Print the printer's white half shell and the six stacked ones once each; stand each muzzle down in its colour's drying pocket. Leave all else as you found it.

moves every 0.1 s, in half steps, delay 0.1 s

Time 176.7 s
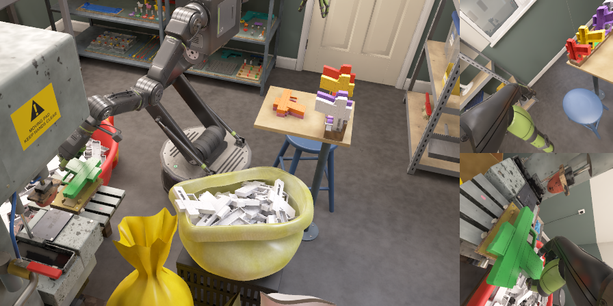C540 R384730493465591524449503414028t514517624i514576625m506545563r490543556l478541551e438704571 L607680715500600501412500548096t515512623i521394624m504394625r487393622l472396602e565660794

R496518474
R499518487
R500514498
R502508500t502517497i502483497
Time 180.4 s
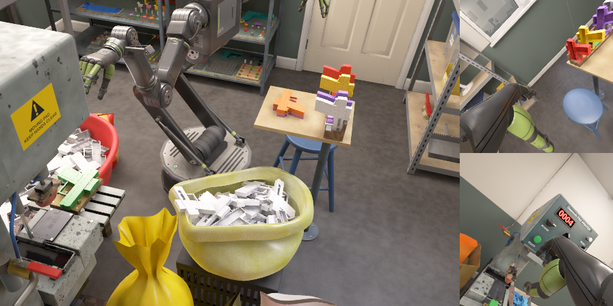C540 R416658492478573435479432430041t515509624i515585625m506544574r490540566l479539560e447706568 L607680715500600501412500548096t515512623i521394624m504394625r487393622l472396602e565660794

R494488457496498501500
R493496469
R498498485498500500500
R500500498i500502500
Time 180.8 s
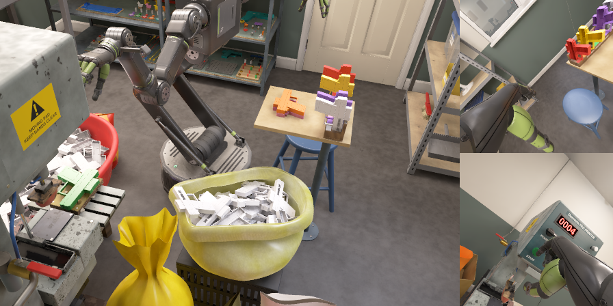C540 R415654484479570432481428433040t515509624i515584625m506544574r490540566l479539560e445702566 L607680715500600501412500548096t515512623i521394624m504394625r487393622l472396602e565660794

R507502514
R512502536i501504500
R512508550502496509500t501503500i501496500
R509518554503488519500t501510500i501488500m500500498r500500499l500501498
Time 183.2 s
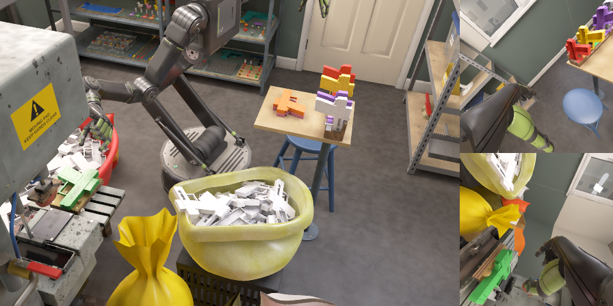C540 R403715502473541413596500471035t515512624i515581625m506544574r490540566l479540560e428724603 L607680715500600501412500548096t515512623i521394624m504394625r487393622l472396602e565660794

hold
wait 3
R501510496498500501500
R500524492493500502500
R499544487486500505500
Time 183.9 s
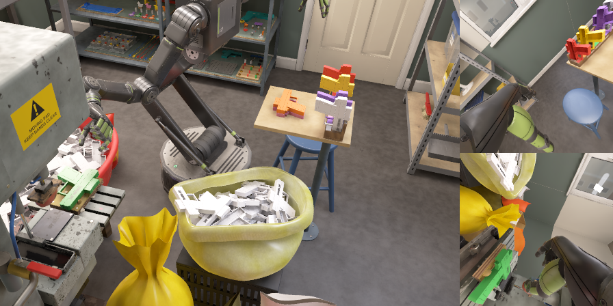C540 R402716501473539412596500471035t515512624i515581625m506544574r490540566l479540560e429725604 L607680715500600500412500548096t515512623i521394624m504394625r487393622l472396602e565660794

R496560483482500506500e537522501
R497564481482500506500
R497558481486500505500
R496548484491500504500
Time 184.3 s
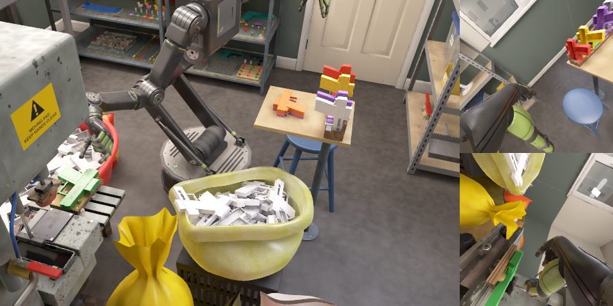C540 R402727498472529408596500471035t515512624i515581625m506544574r490540566l479540560e435728603 L607680715500600500412500548096t515512623i521394624m504394625r487393622l472396602e565660794

R497536489
R500522492
R501512494
hold
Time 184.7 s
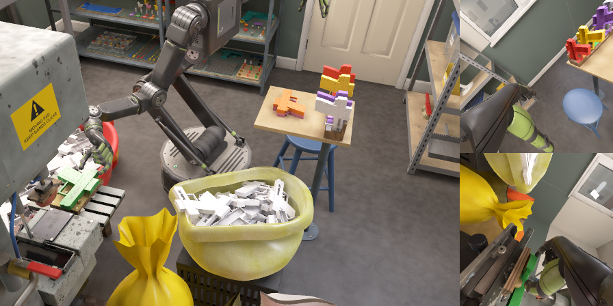C540 R401735495472524407596500471035t515512624i515581625m506544574r490540566l479540560e436729602 L607680715500600500412500548096t515512623i521394624m504394625r487393622l472396602e565660794

R502500500
Rt500506500i499495500
hold
Ri500495500
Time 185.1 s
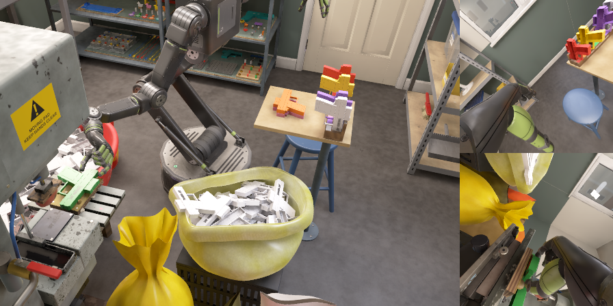C540 R401736495472524407596500471031t515515624i515579625m506544574r490540566l479540560e436729602 L607680715500600500412500548096t515512623i521394624m504394625r487393622l472396602e565660794

Rt500504500i500495500
Ri500494500
Rt500499500i500498500
Rt501509499i501491498m500500498r500500498l500500499
Rt502519497i503482496m500500497r500500497l500500497
Rt502525494i503477494m500500497r500500497l501500497
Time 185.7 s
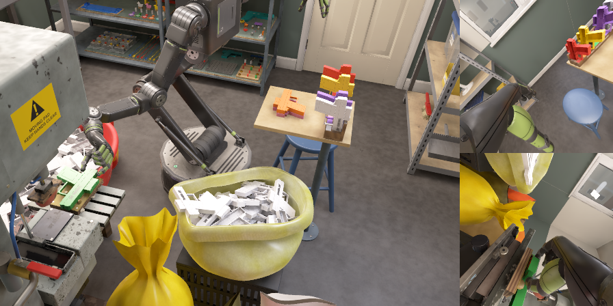C540 R401736495472525407596500471025t515518624i515573625m506544573r490540565l478540559e436729602 L607680715500600501412500548096t515512623i521394624m504394625r487393622l472396602e565660794

R500492498m500500497r500500497
R500486498t502525493i503476493m500500497r500500497l501501498
R502470500t502525494m500500497r500500497l500500498
R505458505m500500497r500500497l500500498
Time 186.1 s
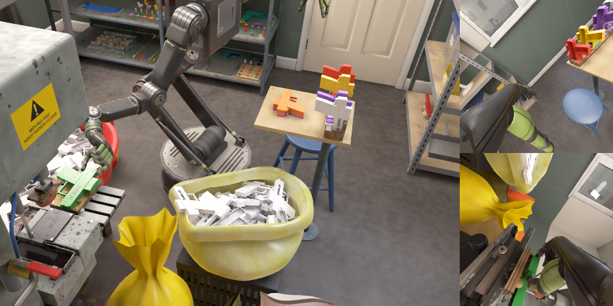C540 R401735495472525407596500471024t515520624i515573625m506544570r490540562l479540556e436729602 L607680715500600501412500548096t515512623i521394624m504394625r487393622l472396602e565660794

R507448514m500500497r500500497l500500498
R509446523
R509454523m500500497r500501498l500501498
R508472518
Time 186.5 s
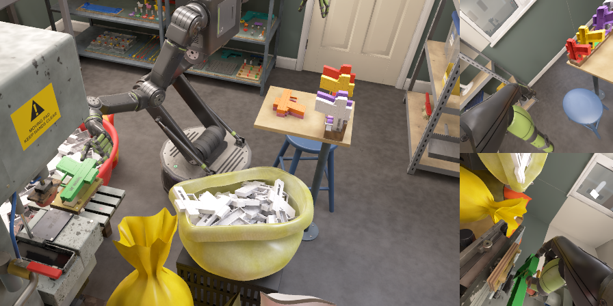C540 R402725498472525407596500471024t515520624i516573625m506544566r491540559l479540553e434729604 L607680715500600501412500548096t515512623i521394624m504394625r487393622l472396602e565660794

R504486509
Rm500501499r499501499l500501499
hold
hold
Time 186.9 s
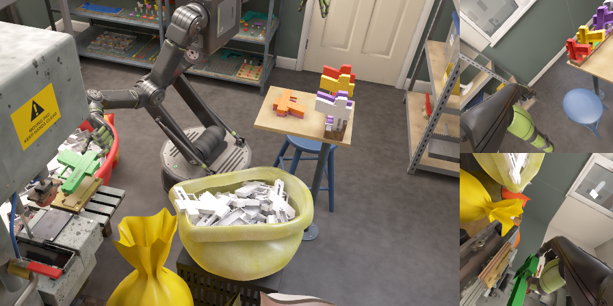C540 R402721500472525407596500471024t515520624i516573625m506544563r490541557l478542552e434729605 L607680715500600501412500548096t515512623i521394624m504394625r487393622l472396602e565660794

Rm500501499r500501499l500500499
hold
R513494497502500500500e508502494
R529490493507498498500
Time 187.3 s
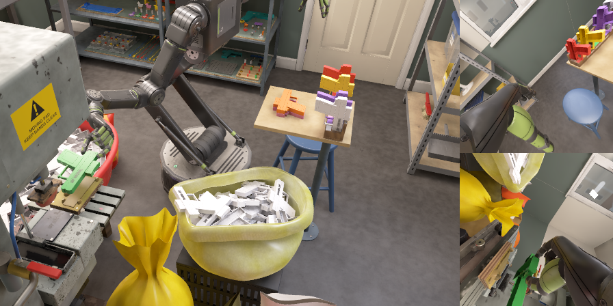C540 R402721500472525407596500471025t515520624i516573625m506545562r490542556l478542551e434729605 L607680715500600500412500548096t515512623i521394624m504394625r487393622l472396602e565660794

R555482485518496494500
R586472476529496493500
R610464471537494493500e497480460
R622462472541494492500e499470444
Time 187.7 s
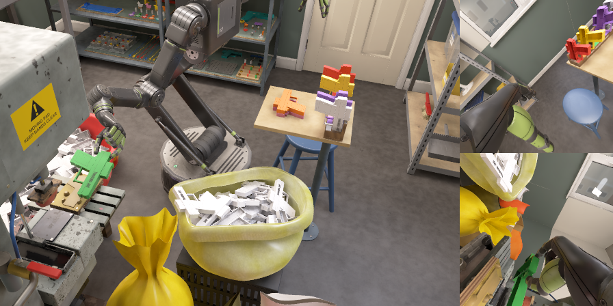C540 R417717496475540412596501473025t515520624i516573625m506545562r490542556l478542551e434728602 L607680715500600501412500548096t515512623i521394624m504394625r487393622l472396602e565660794

R625462477542494490500
R624464483540494489500
R622466489537494491500
R621466495537494491500
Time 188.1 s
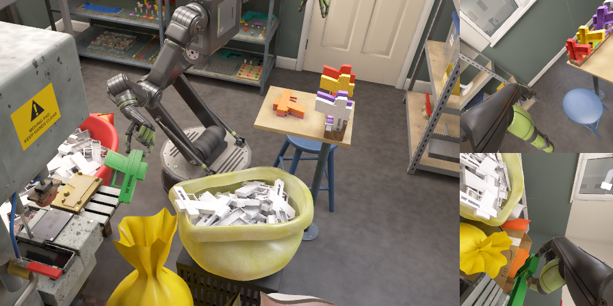C540 R444711492483567427598502478025t515520624i516573625m506545562r490542556l478542551e434720589 L607680715500600501412500548096t515512623i521394624m504394625r487393622l472396602e565660794

R621466501539494491500
R622468507539496493500
R623468512537496493500
R625470518537496493500t503525494r500501500e534448445
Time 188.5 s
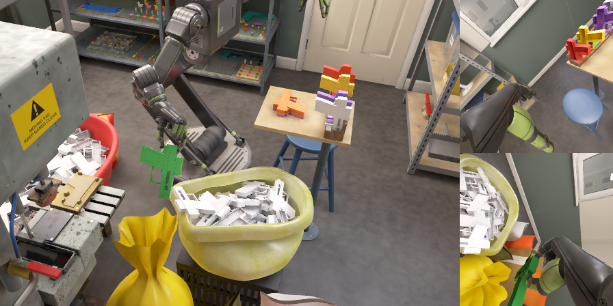C540 R474704494489587452598503483025t515520624i516573625m506545562r490542556l478542551e439706572 L607680715500600501412500548096t515512623i521394624m504394625r487393622l472396602e565660794

R624470524535498492500e540448448
R620472530535498492500
R618474537533498492500
R615476543532500494500
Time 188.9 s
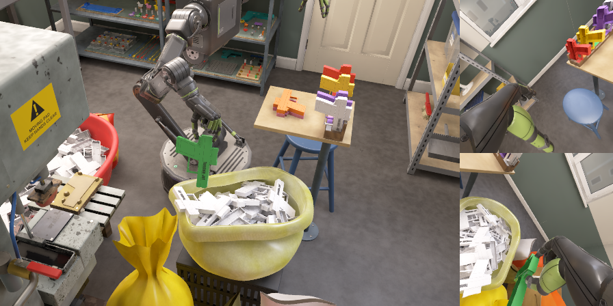C540 R497699500493596474599503485025t516520624i516573625m506545562r490543556l478542551e445697564 L607680715500600501412500548096t515512623i521394624m504394625r487393622l472396602e565660794

R614478549531500493500e558472473
R608480553529500493500e571488480
R607482559529500493500
R604482565526502494500e568496490
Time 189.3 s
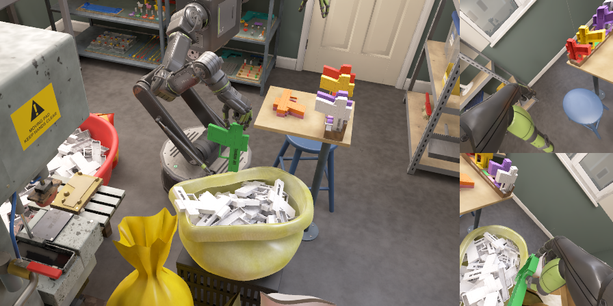C540 R522695512495600496599504485025t516520624i516573625m506545562r490543556l478542551e457690558 L607680715500600501412500548096t515512623i521394624m504394625r487393622l472396602e565660794

R600482572526504494500e557494493
R598484580526504494500e560502500
R592486585524504494500e559508504
R589488590522506493500e547504503
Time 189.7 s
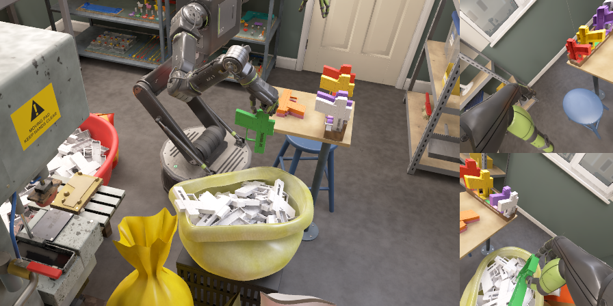C540 R543692529499599516599504483025t516520624i516573625m506545562r490543556l478542551e471689556 L607680715500600501412500548096t515512623i521394624m504394625r487393622l472396602e565660794

R580488592522506495500e541510508
R573490596522506495500
R568492601520508495500
R561492604520508495500
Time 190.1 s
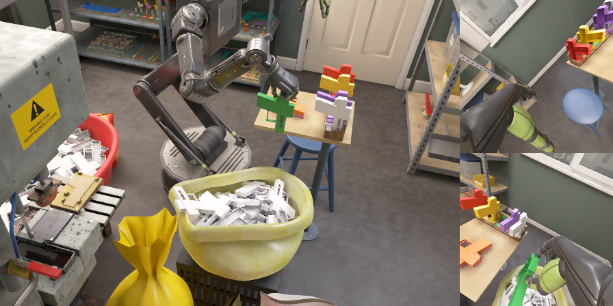C540 R561689550503595532598504479025t516520624i516573625m506545562r490543556l478542551e482692558 L607680715500600501412499548096t515512623i521394624m504394625r487393622l472396602e565660794

R556492608518508494500
R551494609516508496500
R547496608513506497500
R547496608507504498500
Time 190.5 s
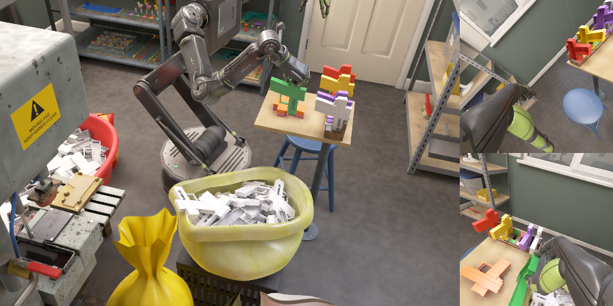C540 R573688574508590543597504474025t516520624i516573625m506545562r490543556l478542551e492697563 L607680715500600501412499548096t515512623i521394624m504394625r487393622l472396602e565660794

R549498603
R550500589498502500500
R561500562496500501500
R575502529
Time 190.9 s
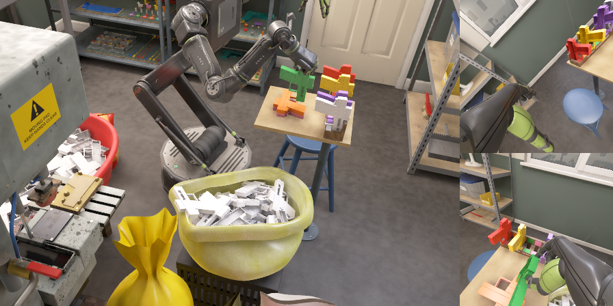C540 R585688595509590543596504473025t516520624i516573625m506545562r490543556l478542551e503699569 L607680715500600501412499548096t515512623i521394624m504394625r487393622l472396602e565660794

R587504499
R594508480
R591508473
R580510474
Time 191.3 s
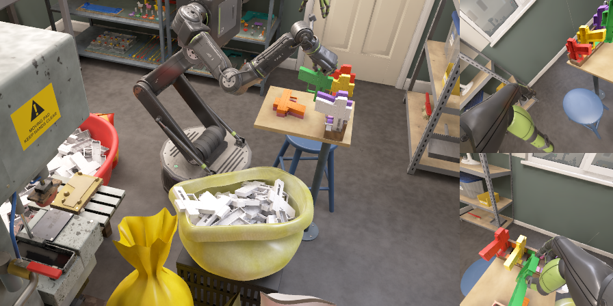C540 R605690595507590542596505473025t516520624i516573625m506545562r490543556l478542551e516694575 L608680715500600501412499548096t515512623i521394624m504394625r487393622l472396602e565660794

R572510476
R561510478
R547508483
R532506487
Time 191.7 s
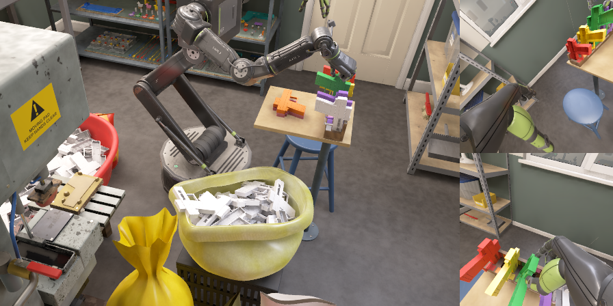C540 R620692591507590542596505473025t516520624i516573625m506545562r490543556l478542551e526686581 L608680715500600500412499548096t515512623i521394624m504394625r487393622l472396602e565660794

R517502490
hold
R499498498500502498500
hold
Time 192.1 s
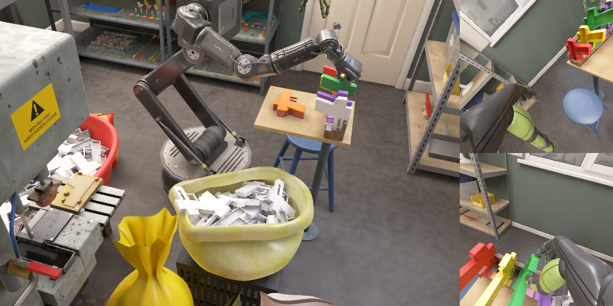C540 R624693590508590542596504473025t516520624i516573625m506545562r490543556l478542551e529683583 L608680715500600500412499548096t515512623i521394624m504394625r487393622l472396602e565660794

hold
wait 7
R494496499
R492496498
hold
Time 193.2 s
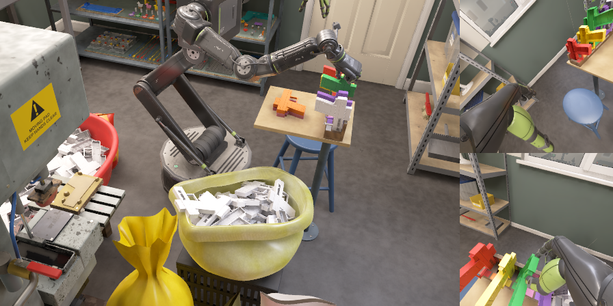C540 R624693590509590542596504473025t516520624i516573625m506545562r490543556l478542551e529684583 L608680715500600500412499548096t515512623i521394624m504394625r487393622l472396602e565660794

hold
hold
R499500498
R500504498500498498500
R502506499
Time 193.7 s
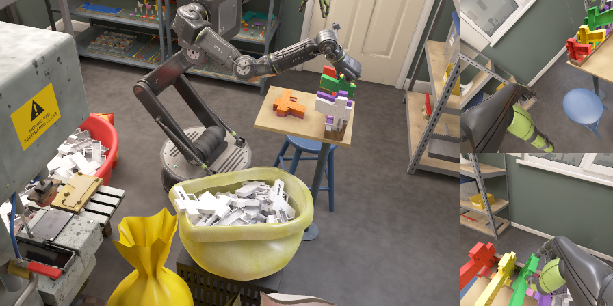C540 R623694589509590542596504473025t516520624i516573625m506545562r490543556l478542551e528684582 L608680715500600500412499548096t515512623i521394624m504394625r487393622l472396602e565660794

R502506499
R501504496
R499502496
R497500495500500498500
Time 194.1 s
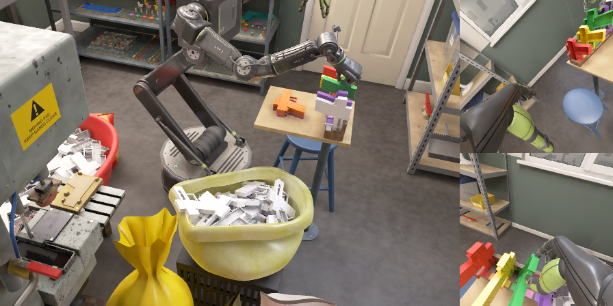C540 R624695589509590542596503473025t516520624i516573625m506545562r490543556l478542551e529685583 L608680715500600500412499548096t515512623i521394624m504394625r487393622l472396602e565660794

R497500495
R495502495
R495500495
R495500495
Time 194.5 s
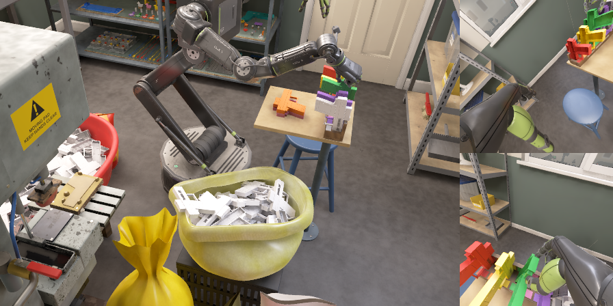C540 R624696588509590543596503474025t516520624i516573625m506545562r490543556l478542551e528685583 L608680715500600500412499548096t515512623i521394624m504394625r487393622l472396602e565660794

R495500495
R495502495
hold
R498500500
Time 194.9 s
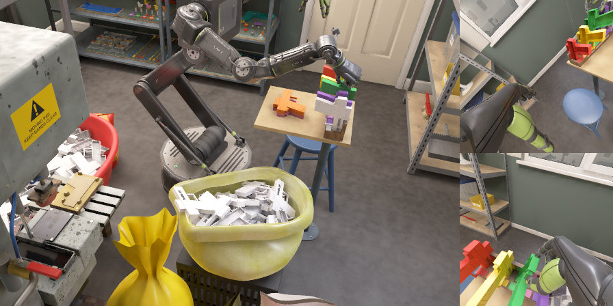C540 R624697587509590543596503473025t516520624i516573625m506545562r490543556l478542551e528686582 L608680715500600500412499548096t515512623i521394624m504394625r487393622l472396602e565660794

R499500504496500501500
R500500510493500502500
R501496513493500502500
R501496513494500501500
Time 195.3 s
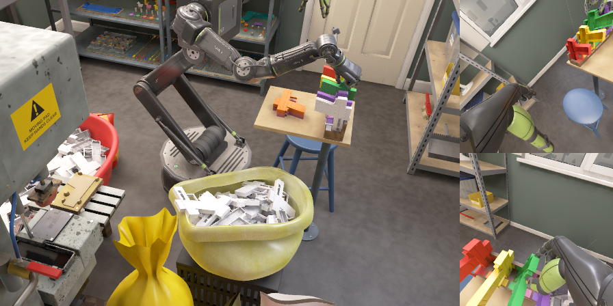C540 R624697588508591540596503473025t516520624i516573625m506545562r490543556l478542551e528686583 L608680715500600500412499548096t515512623i521394624m504394625r487393622l472396602e565660794

R500498510494500501500
R500500510493500502500
R501500511493500502500
R501500513493500502500
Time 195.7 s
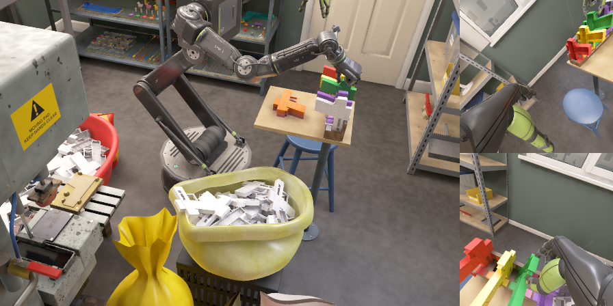C540 R625697591507593535596503473025t516520624i516573625m506545562r490543556l478542551e529685584 L608680715500600500412499548096t515512623i521394624m504394625r487393622l472396602e565660794

R499500512493500502500
R500498510494500501500
R500500510494500501500
R500504510494500501500t503525493i502477494
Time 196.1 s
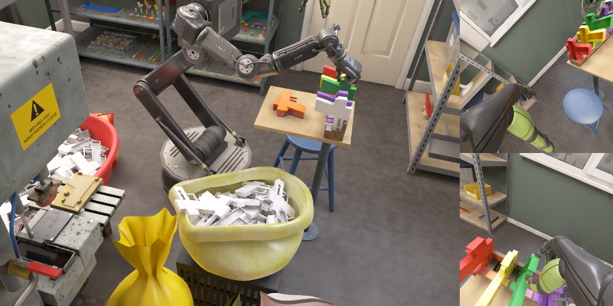C540 R625698593506595530596502473025t516520624i516573625m506545562r490543556l478542551e530685585 L608680715500600500412499548096t515512623i521394624m504394625r487393622l472396602e565660794

R498504510496500501500
R498504508496500501500
R498506508494500501500
R496508507
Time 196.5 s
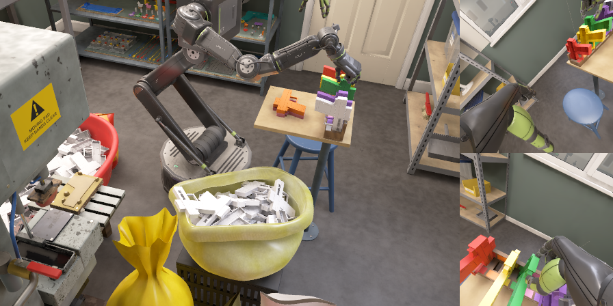C540 R626699595505596526596502473024t516520624i515574625m506545562r490543556l478542551e531685586 L608680715500600500412499548096t515512623i521394624m504394625r487393622l472396602e565660794

R497508505496500499500
R497508503
R497504503498500500500
R496500501
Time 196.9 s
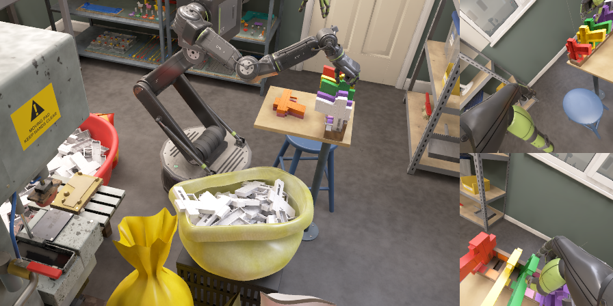C540 R626701596506597524596501473024t517520624i515574625m506545562r490543556l478542551e530687586 L608680715500600500412499548096t515512623i521394624m504394625r487393622l472396602e565660794

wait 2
Rt501523494
Rt500511498i501489498
R498498500t500499500i500501500
Rt500498500i500502500
Rt500496500i500504500
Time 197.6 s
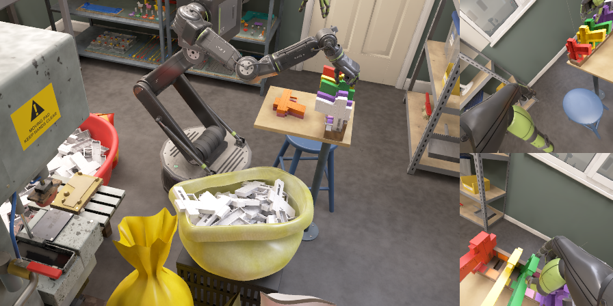C540 R626702596506597523596501473026t516519624i515574625m506545562r490543556l478542551e530687586 L608680715500600500412499548096t515512623i521394624m504394625r487393622l472396602e565660794

Rt500492500i500508500m500499503r500499502l500499502
Rm500499506r500497504l500499503
Rt499497500i500503500r500498506l501497504
Rm500500506r500499503l501499505
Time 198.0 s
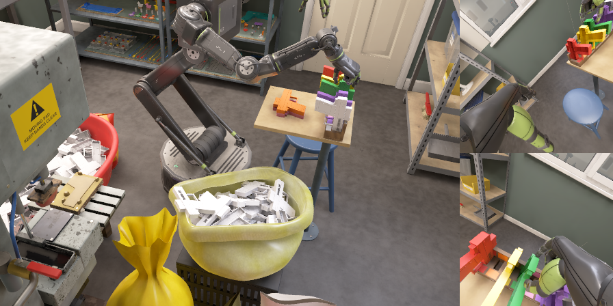C540 R626702597506597523596501473036t516512624i515582625m506544565r490541558l478541552e530687586 L608680715500600500412499548096t515512623i521394624m504394625r487393622l472396602e565660794

R496490499m500500505r500500502
R494480499m500499505r500500502l500500503
R484464496501494502500
R470448495504484507500r500500502l500500502
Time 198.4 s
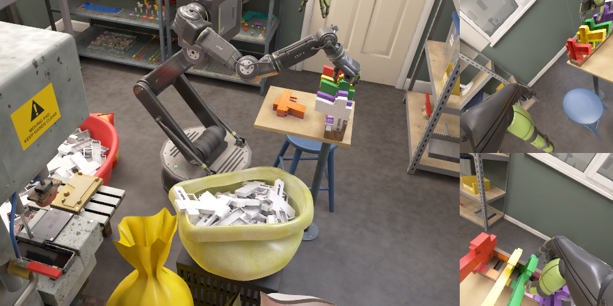C540 R625700596506597523596501473036t515512624i515582625m506544572r490540562l478539557e530687586 L608680715500600500412499548096t515512623i521394624m504394625r487393622l472396602e565660794

R449446490508470508500r500500502
R430454485512454509500r500500502
R419466486514442501500
R418476492513438491500r500500501
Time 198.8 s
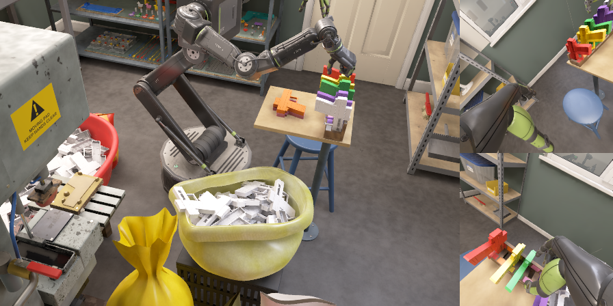C540 R613689594493595530600508500036t515512624i515582625m506543574r490540565l478539559e527682580 L608680715500600500412499548096t515512623i521394624m504394625r487393622l472396602e565660794

R420490499507440479500
R425500504502442467500
R432518508497446462500
R439536512492450459500
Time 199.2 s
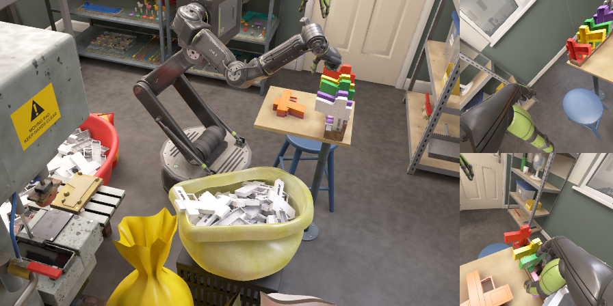C540 R598687594496595530592492538036t515512624i515582625m506543574r490540566l478539559e520688575 L608680715500600500412499548096t515512623i521394624m504394625r487393622l472396602e565660794

R447556516484454455500
R452572519478458455500
R457584524469464459500
R462588528460470463500
